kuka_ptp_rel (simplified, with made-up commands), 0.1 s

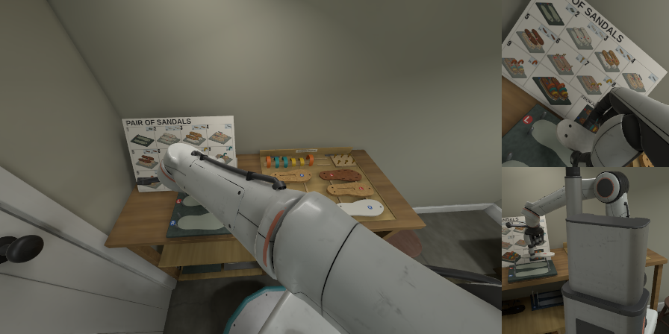R joints -87 7 105 -49 51 48, 159 589 887, 1 0 -100, 69 73 0, 28, tips 21 33 176, 22 101 178, 9 64 89, -14 60 80, -31 60 72. Torso joints 328. Base. Head 43 46. Camera -2 213 1395, 51 47 -72, 68 -73 0

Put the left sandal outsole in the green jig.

PTP_REL {A1 -1.09, A2 1.55, A3 -1.39, A4 -0.67, A5 0.54, A6 1.13}
GRIP(12.8)
